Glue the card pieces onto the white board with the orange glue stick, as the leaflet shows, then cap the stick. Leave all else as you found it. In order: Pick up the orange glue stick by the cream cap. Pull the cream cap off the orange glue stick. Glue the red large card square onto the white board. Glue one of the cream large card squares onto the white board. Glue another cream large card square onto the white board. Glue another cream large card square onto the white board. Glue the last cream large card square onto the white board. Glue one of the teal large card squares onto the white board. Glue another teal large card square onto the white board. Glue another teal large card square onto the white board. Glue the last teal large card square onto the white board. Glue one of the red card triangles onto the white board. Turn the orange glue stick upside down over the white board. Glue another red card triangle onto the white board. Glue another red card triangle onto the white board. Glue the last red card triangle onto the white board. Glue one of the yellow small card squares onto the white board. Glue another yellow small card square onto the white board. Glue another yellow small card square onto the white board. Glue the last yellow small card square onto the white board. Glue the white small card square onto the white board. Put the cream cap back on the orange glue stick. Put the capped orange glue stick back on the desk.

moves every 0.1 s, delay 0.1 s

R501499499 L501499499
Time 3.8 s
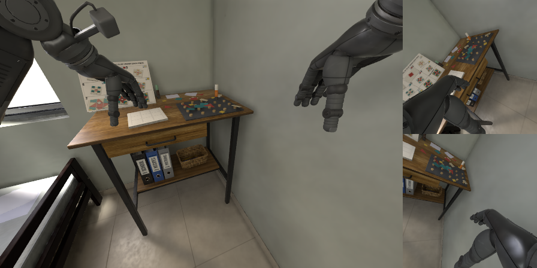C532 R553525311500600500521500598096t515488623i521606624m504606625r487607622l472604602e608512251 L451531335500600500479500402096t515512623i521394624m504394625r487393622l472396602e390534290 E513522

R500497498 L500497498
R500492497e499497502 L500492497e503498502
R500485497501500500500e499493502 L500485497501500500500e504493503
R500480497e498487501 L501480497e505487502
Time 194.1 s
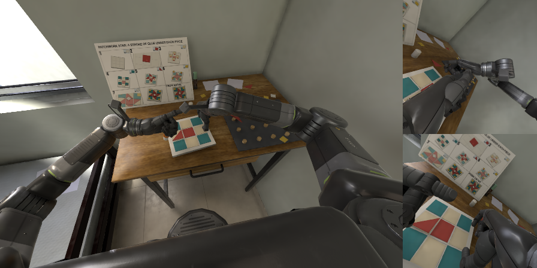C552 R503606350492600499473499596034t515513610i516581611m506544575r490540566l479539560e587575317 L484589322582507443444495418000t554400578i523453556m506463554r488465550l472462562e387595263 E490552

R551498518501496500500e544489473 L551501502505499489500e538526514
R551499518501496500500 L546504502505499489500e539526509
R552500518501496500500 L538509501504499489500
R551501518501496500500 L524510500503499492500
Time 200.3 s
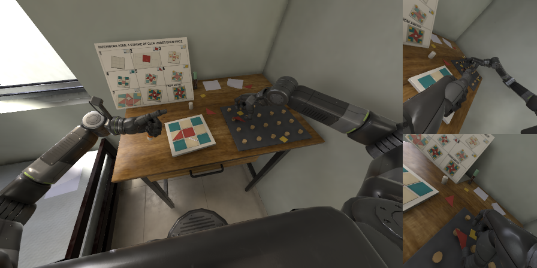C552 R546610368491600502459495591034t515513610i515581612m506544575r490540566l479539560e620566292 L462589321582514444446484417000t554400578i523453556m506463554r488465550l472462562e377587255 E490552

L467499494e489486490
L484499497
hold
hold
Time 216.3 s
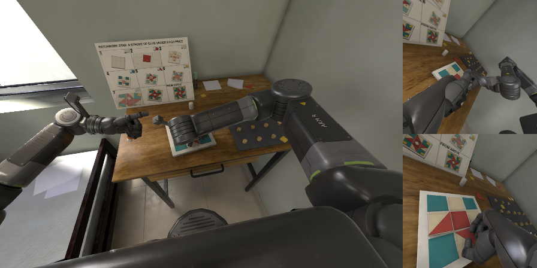C552 R492619335495600503540500592003t518533607i518559608m506543574r490540566l479539560e560559327 L451590319580517443446480418000t554400578i523453556m506463554r488465550l472462562e375583253 E490552

Rt500498498i501496498m500500499r500501498l500500499e498499500
R501501499500500500500t501499498i501495498m500500497r500500497l500500497
Rl501500497
Rt500501500m500500497r500500497
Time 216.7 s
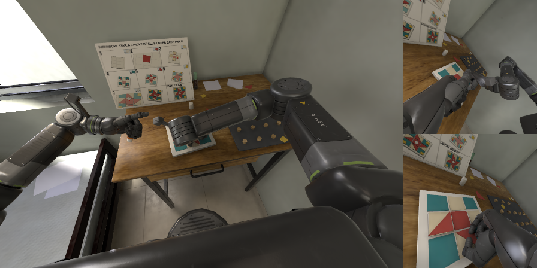C552 R492619336494600503540500592001t518533605i519555606m506543572r490540564l479539558e560558328 L451590319580517443446480418000t554400578i523453556m506463554r488465550l472462562e375583253 E490552

Rt500501500m500500497r500500497l501501497
Rt500501500m500500497r500500497
R502500498t500501500m500500497r500500497
Rt500501500m500500497r500500497l500500498
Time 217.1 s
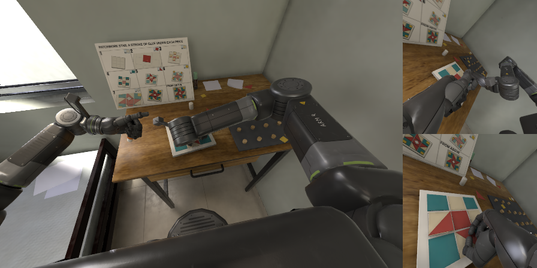C552 R492619335495600503540500592000t518534605i520553606m506543568r490540561l479540555e560559328 L451590319580517443446480418000t554400578i523453556m506463554r488465550l472462562e375583253 E490552

Rm500500497r500501498
Rm500501498l500501498
Rt500501500r499501499
Rm500501499r499501499l500501499
hold
R501501500r500501499
Ri499501501r500501500
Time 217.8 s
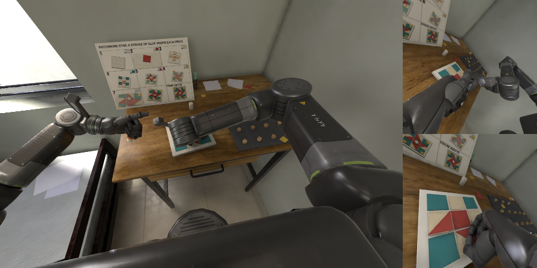C552 R492620336495600503540500592000t518536604i520553605m506544564r490542558l479541552e560559328 L451590319580517443446480418000t554400578i523453556m506463554r488465550l472462562e375583253 E490552

R501502499t499499501i499502502m500500501l500500501
Rm500500502r500500502l500499502
Rt500498501m500499503
Rm500499503r500499503l501499502
R501500499
R501493499t500500501i500501501r500500501e498490501
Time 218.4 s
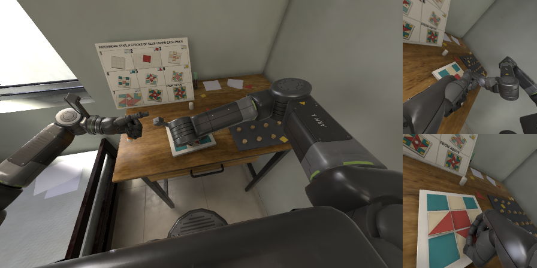C552 R492620336494600503540500592000t518536604i519553605m506543567r490541560l479540554e560559328 L451590319580517443446480418000t554400578i523453556m506463554r488465550l472462562e375583253 E490552

R502484500m500501499r500501499l500501499e499476502
R503478501500496500500t499502501i499503501m500501504r500501503l500500503e503473501
R503478501500492500500
R504483501501487500500t500501501r500500503l500500503
